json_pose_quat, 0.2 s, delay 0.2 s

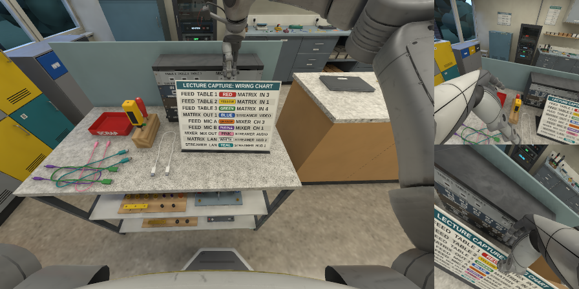R 719 -39 1173, -30 0 -96, 95 -1 -30, 45, tips 14 20 134, 25 81 135, 6 82 135, -11 82 132. L 416 422 1368, 32 -56 -77, -86 -50 0, 74, tips 9 10 133, 17 -112 134, 6 -47 80, -11 -43 72. Base. Head 0 48. Camera 134 2 1410, 67 0 -74, 0 -100 0
{"right": {"position": [0.719, -0.039, 1.173], "rotation": [0.106, -0.704, -0.695, 0.106], "gripper": 0.045, "thumb": [0.014, 0.020, 0.134], "index": [0.025, 0.081, 0.135], "middle": [0.006, 0.082, 0.135], "ring": [-0.011, 0.082, 0.132]}, "left": {"position": [0.416, 0.422, 1.368], "rotation": [0.172, 0.815, -0.468, 0.294], "gripper": 0.074, "thumb": [0.009, 0.010, 0.133], "index": [0.017, -0.112, 0.134], "middle": [0.006, -0.047, 0.080], "ring": [-0.011, -0.043, 0.072]}, "base": [0.000, 0.000, 0.000], "head": [0.001, 0.836]}

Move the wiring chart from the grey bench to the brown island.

{"right": {"position": [0.708, -0.038, 1.136], "rotation": [0.107, -0.704, -0.694, 0.105], "gripper": 0.044, "thumb": [0.014, 0.021, 0.134], "index": [0.024, 0.081, 0.136]}, "left": {"position": [0.417, 0.423, 1.368], "index": [0.017, -0.112, 0.135]}, "head": [0.001, 0.833]}
